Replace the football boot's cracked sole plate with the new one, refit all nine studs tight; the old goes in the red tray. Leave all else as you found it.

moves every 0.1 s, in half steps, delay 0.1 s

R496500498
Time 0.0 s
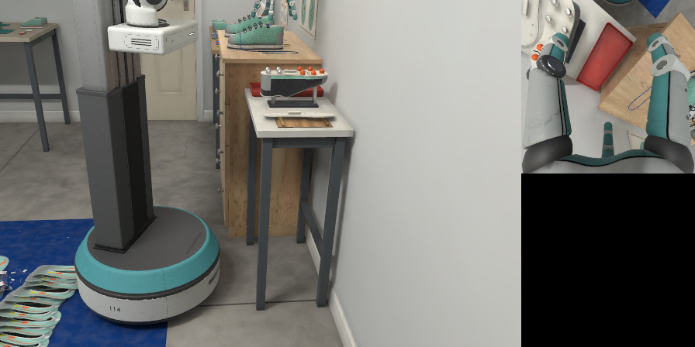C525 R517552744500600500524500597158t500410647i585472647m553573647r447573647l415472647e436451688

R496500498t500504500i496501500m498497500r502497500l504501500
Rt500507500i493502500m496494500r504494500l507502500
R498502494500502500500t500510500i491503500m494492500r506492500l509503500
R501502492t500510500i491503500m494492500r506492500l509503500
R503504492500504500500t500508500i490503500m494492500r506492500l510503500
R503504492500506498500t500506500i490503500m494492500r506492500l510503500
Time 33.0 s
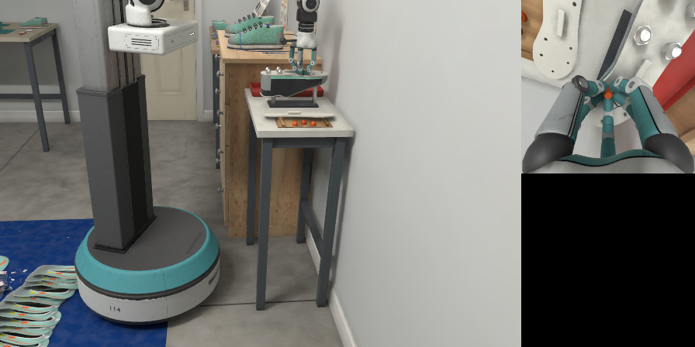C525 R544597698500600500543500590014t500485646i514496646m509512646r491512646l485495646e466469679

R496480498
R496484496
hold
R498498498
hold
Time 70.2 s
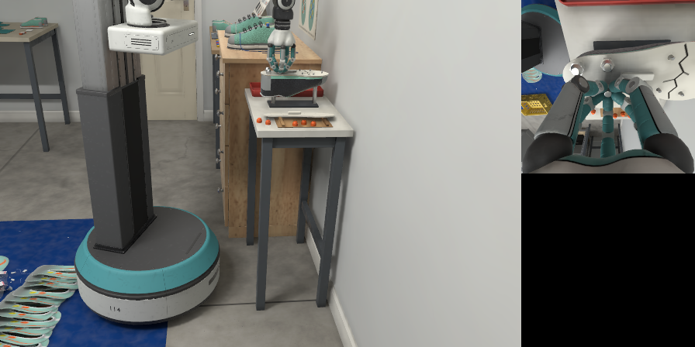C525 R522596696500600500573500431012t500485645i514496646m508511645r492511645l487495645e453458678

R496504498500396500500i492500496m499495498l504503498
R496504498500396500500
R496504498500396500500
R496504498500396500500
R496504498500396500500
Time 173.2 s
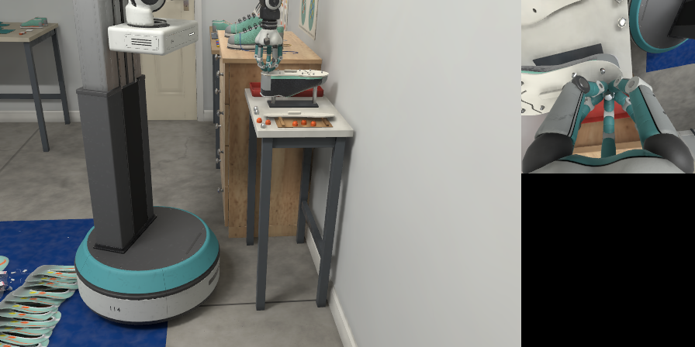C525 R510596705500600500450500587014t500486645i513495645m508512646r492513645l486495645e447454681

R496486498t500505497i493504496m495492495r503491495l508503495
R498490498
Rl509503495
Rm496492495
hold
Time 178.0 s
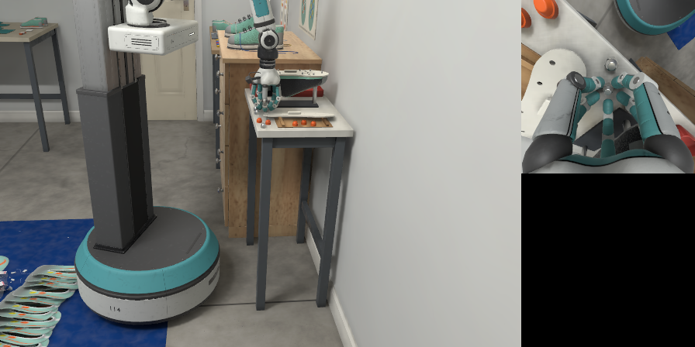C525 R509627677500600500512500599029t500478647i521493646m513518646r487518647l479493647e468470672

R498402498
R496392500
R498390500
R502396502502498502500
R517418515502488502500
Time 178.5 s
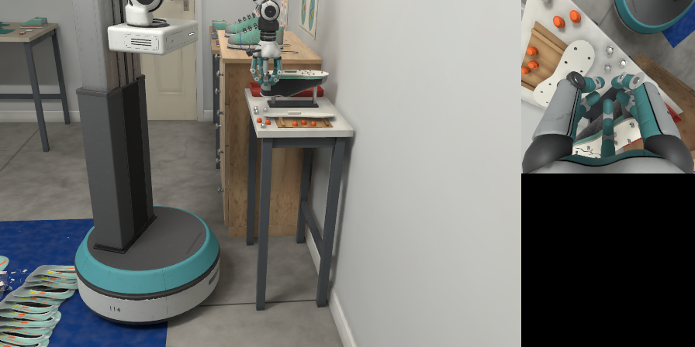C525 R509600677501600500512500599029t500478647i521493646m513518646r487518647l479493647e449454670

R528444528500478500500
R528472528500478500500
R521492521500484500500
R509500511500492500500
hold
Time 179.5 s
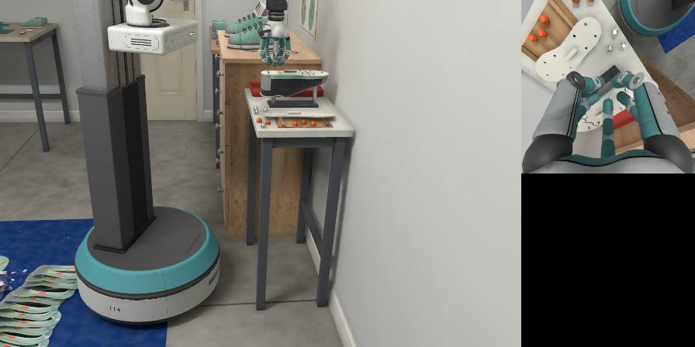C525 R516587684500600500497500600030t500477647i522493647m513519647r486519647l478493647e443451671

Rt500450504i573476493m525534505r475534505l427476493
Rt500451498i572477482m527536500r474537500l429477482
Rt500468495i546485481m525534494r475534494l455485481
Rt500481494i520494487l480493487
Rt500491497i507498494l492497493
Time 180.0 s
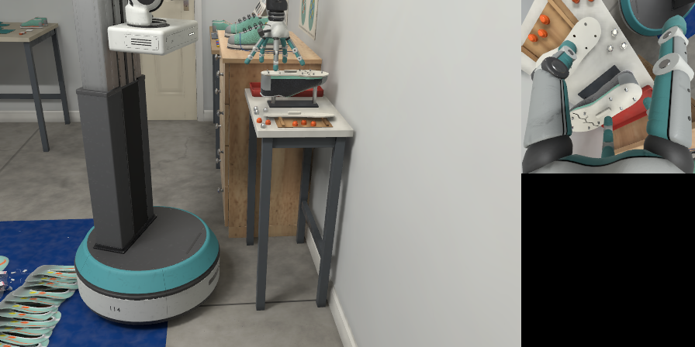C525 R516587684500600500497500600147t500417649i604466637m547565650r453565650l396466637e443451671

Ri506498494l493498494
Rt500498499i506498495
Rt500505500m499499500r501499500
Rt500510500m497496500r503496500l499500499
Rt500512500m495493500r505494500
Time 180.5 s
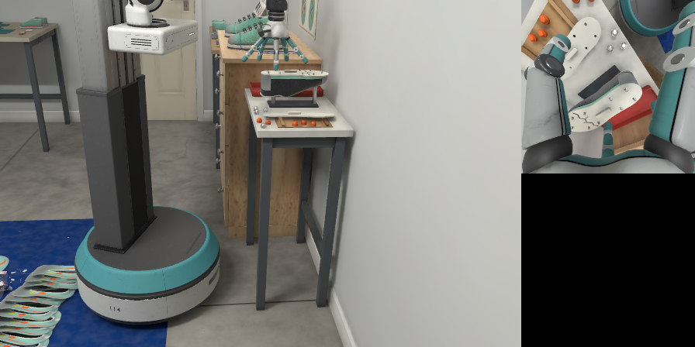C525 R516587684500600500497500600158t500414647i613463629m552571647r448571647l387464630e443451671

Rt500510500m494492500r506493500
Rt500507500m494492500r506492500
Rt500505500m494492500r506492500
Rt500504499m494492499r506492499
Rt500504499m494491499r506492499
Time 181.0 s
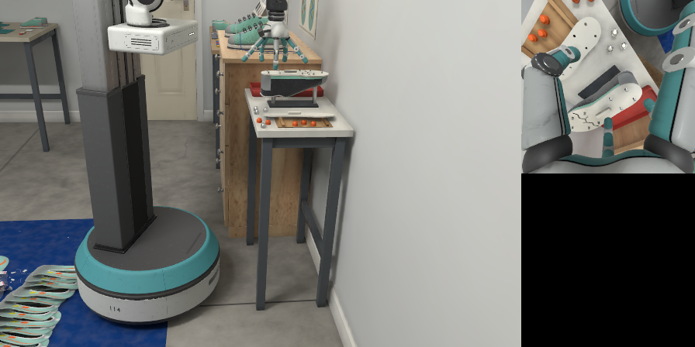C525 R516587684500600500497500600129t500428647i613463629m543559647r457559647l387464629e443451671

Rt500506500m494491500r506491500
Rt500507500m493491500r506491500
Rt500508500m493491500r507491500
Rt500507500m493491500r507491500
Rt500507500m493491500r507491500
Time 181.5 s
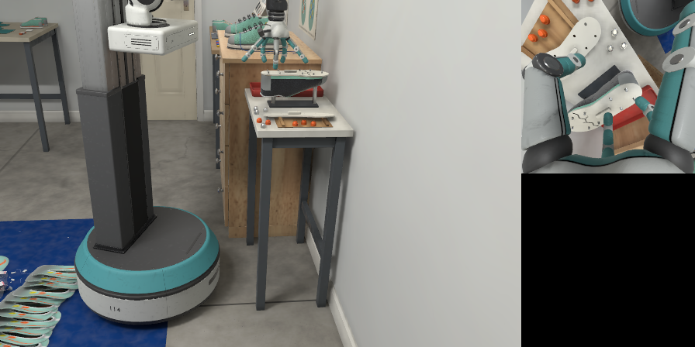C525 R516587684500600500497500600100t500438646i613463629m533545646r467546646l387464629e443451671

Rt500508500m493491498r507490499
Rt500508500m493490494r507490495
Rt500509500m494491491r507490491
Rt500510499m494492489r506491489
Rt500511496m494492492r506492491
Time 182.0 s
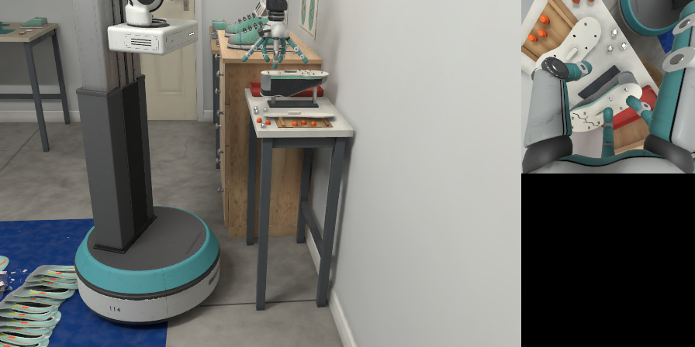C525 R516587684500600500497500600067t500451647i613463629m522530639r478530640l387464629e443451671

Rt500511492m494492496r505492495
Rt500511489m497496498r502497498
Rt500510490m498497499r502497499
Rt500510494m498497499r502497499
Rm500499500r501499500
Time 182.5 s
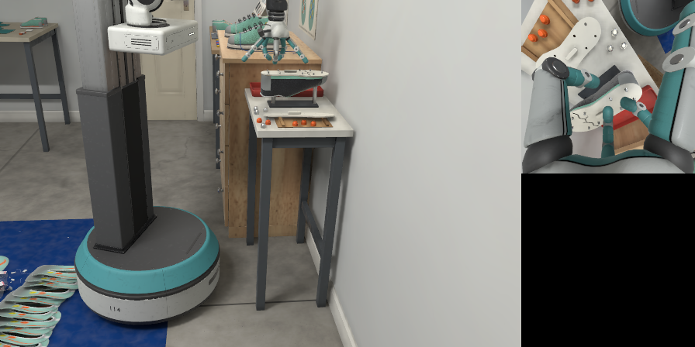C525 R516587684500600500497500600042t500469634i613463629m516522633r483522633l387464629e443451671

Rt500500502i498500502m497496498r503496498l502500502
Rt500494502i499500500m499499500r501499500l500499500
Rt500498499
Rt500504498l499500499
R498502500t500508496m498497498r502497498l500501500
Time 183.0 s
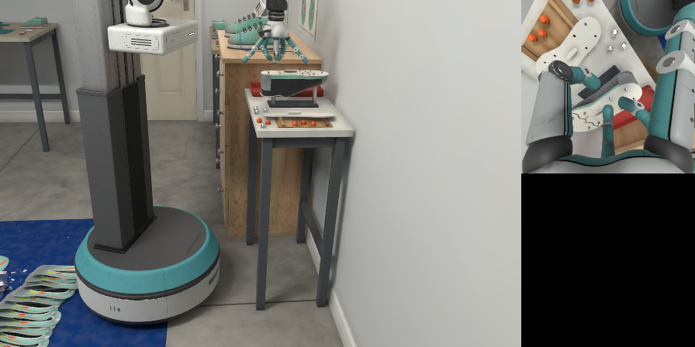C525 R516587684500600500497500600037t500469633i609464632m514520632r485520632l387463629e443451671

R500502500t500513493i501500499m494492494r506492494l503502503
R502502502500498500500t500502501i504499496m501501501r500501501l499500499
R502502502i506498494l496499496
R502502502l496499496
R502502504t500498501i506498494l496499496
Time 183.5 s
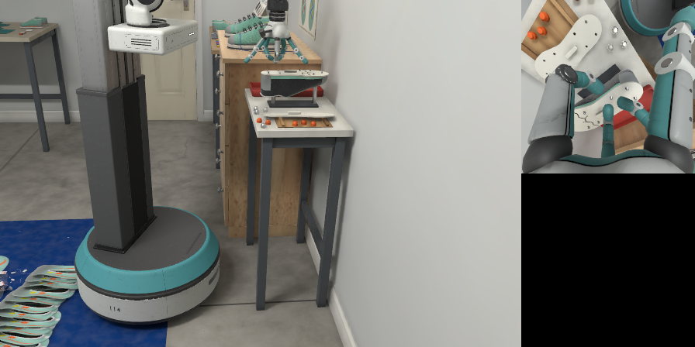C525 R517587685500600500496500600031t500477632i609465633m514519632r487519632l390465632e444451672

R502502506i504499496l496498496
R504502506l498499498
R506502506i504499496l497499497
R506504506500498500500l499500499
R506504506
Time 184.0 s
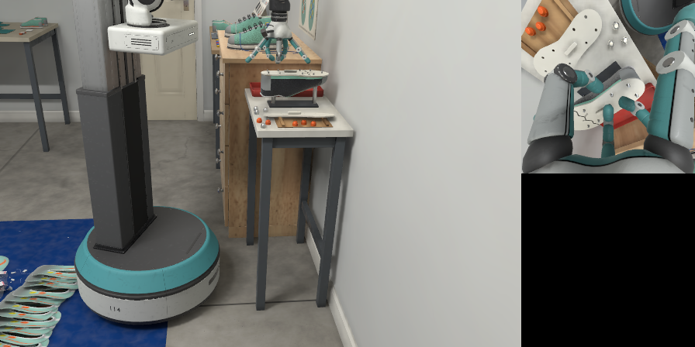C525 R519588687500600500495500600033t500475633i610464632m515520633r486520633l387464629e446452673

R507504509
R509504509
R509504511502498500500
R509504511
R509504511
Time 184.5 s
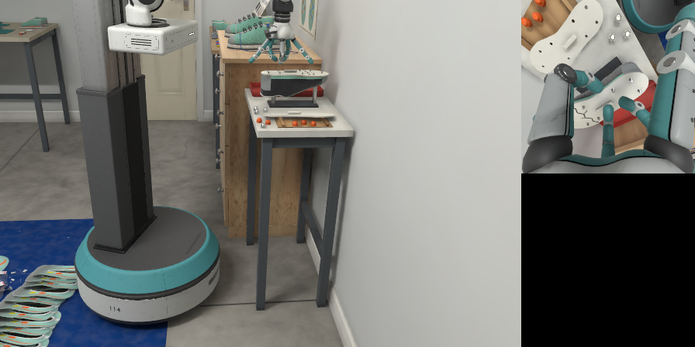C525 R521589690500600500494500600033t500475633i611464631m515520633r486520633l387464629e448454674

R511504513500498498500
R513506515
R513506515500498500500
R513506513
R513506513500498500500
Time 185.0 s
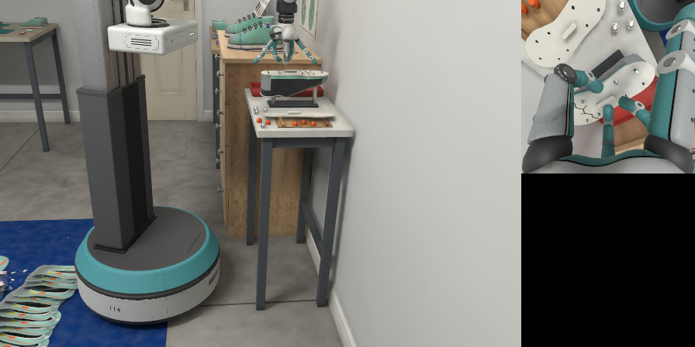C525 R525590694500600500493500600033t500475633i611464631m515520633r486520633l387464629e451456676

R513504515
R511504515
R511504513
R509504511500498500500
R509504509
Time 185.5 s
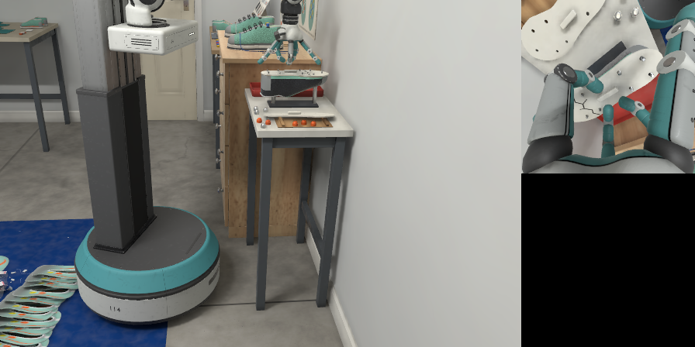C525 R530591699500600500492500600033t500475633i611464631m515520633r486520633l387464629e455459678

R507504509
R507504509500498498500
R507502509
R507502509
R506504506
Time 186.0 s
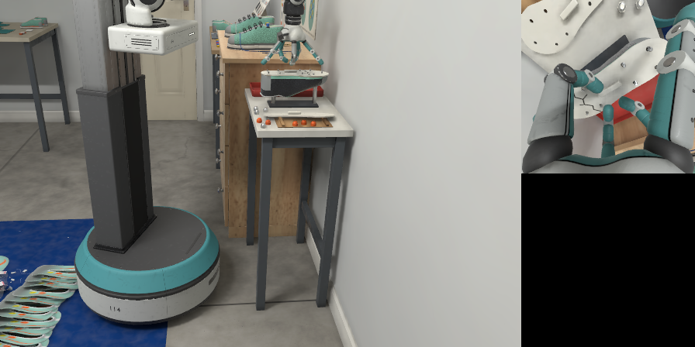C525 R532592701500600500490500600033t500475633i611464631m515520633r486520633l387464629e457461679

R504504506
R504502504
R502500504502498500500
R502502502
R502502502
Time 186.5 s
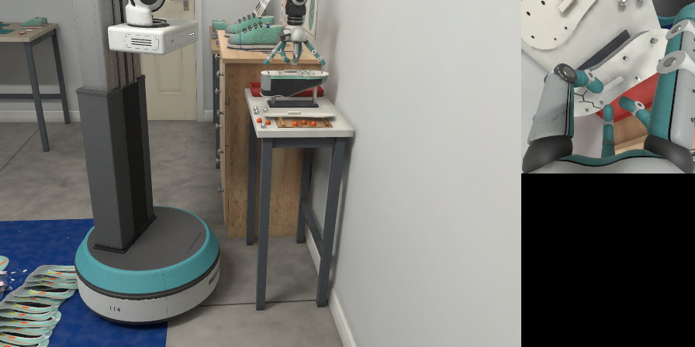C525 R534593704500600500489500599033t500475633i611464631m515520633r486520633l387464629e458462680

hold
R500500500
hold
R498504500
R496514500
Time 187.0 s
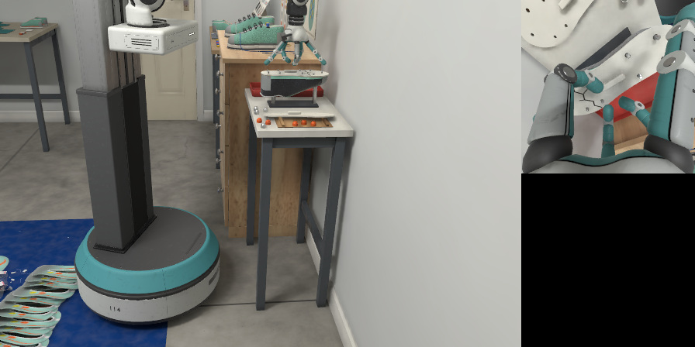C525 R535593704500600500489500599033t500475633i611464631m515520633r486520633l387464629e459463681

R496522498
R498528498
R498530498
R496526498
R496518498
